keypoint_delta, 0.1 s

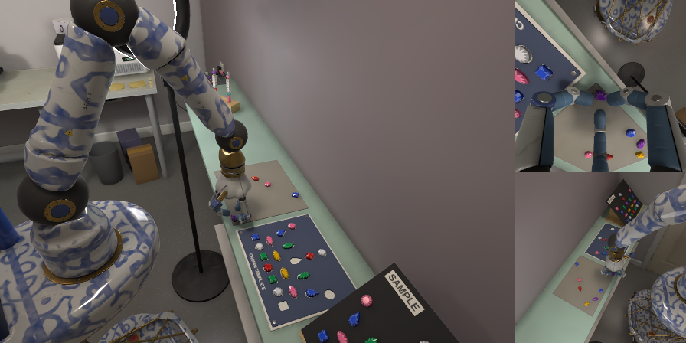R -56 604 598, -1 100 -1, -60 0 80, 23, tips 0 -19 133, 16 9 132, -17 9 133. Base. Camera 1467, 1 60 80, 100 -1 0

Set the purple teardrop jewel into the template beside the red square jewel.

R500511499498500504503500497t500500500i500500500m500500500 B500500500
